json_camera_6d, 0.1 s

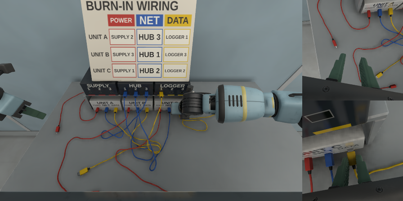R 142 56 641, -1 20 98, 100 0 1, 16. L -383 44 422, 10 41 90, 94 26 -23, 30. Base. Head 0 48. Camera 546, 0 -67 -74
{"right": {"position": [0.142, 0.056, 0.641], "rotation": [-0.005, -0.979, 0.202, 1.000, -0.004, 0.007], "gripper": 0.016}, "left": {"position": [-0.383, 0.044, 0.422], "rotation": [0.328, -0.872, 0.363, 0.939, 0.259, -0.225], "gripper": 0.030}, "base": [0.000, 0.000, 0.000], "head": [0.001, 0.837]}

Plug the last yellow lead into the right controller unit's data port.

{"right": {"position": [0.142, 0.047, 0.648], "rotation": [-0.004, -0.980, 0.197, 1.000, -0.003, 0.006], "gripper": 0.000}, "left": {"position": [-0.383, 0.044, 0.422], "rotation": [0.328, -0.872, 0.363, 0.939, 0.259, -0.225], "gripper": 0.030}, "base": [0.000, 0.000, 0.000], "head": [0.000, 0.837]}
